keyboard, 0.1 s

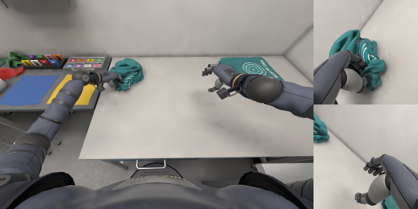R 232 373 378, -12 91 40, -24 -42 87, 61, tips 15 9 124, 21 85 126, 4 85 125, -13 85 122, -28 87 110. L -239 530 504, 16 97 21, -62 26 -74, 4, tips 17 -46 119, 21 -66 125, 4 -64 124, -13 -63 122, -27 -63 109. Base. Head 0 56. Camera 1376, 0 83 56, 100 0 0

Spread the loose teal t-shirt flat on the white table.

R> x1 L> s1 x4 thumb 0 -1 0 index 0 1 0 middle 1 1 -1 little 0 2 0
